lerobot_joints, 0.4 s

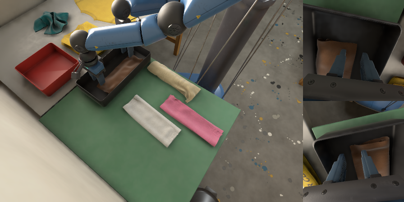R joints -13 2 104 2 -104 -14, 439 -123 843, 2 5 -100, -46 89 3, 37. L joints -24 45 36 -1 -82 -128, 620 -23 842, 0 2 -100, 47 -88 -1, 36. Torso joints 715. Base. Camera 602 495 1503, -21 -42 -88, -91 42 1
{"right_j1.pos": -13.0, "right_j2.pos": 1.8, "right_j3.pos": 103.6, "right_j4.pos": 2.4, "right_j5.pos": -103.7, "right_j6.pos": -13.8, "right_grip.pos": 40, "left_j1.pos": -24.1, "left_j2.pos": 45.4, "left_j3.pos": 35.8, "left_j4.pos": -0.8, "left_j5.pos": -81.6, "left_j6.pos": -127.8, "left_grip.pos": 38, "t1.pos": 715.3, "forward.pos": 0.0, "left.pos": 0.0, "turn_left.pos": 0.0}

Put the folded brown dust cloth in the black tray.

{"right_j1.pos": -12.5, "right_j2.pos": 2.1, "right_j3.pos": 99.9, "right_j4.pos": 2.6, "right_j5.pos": -102.0, "right_j6.pos": -14.3, "right_grip.pos": 39, "left_j1.pos": -24.1, "left_j2.pos": 48.0, "left_j3.pos": 27.2, "left_j4.pos": -0.8, "left_j5.pos": -75.5, "left_j6.pos": -127.7, "left_grip.pos": 38, "t1.pos": 715.3, "forward.pos": 0.0, "left.pos": 0.0, "turn_left.pos": 0.0}
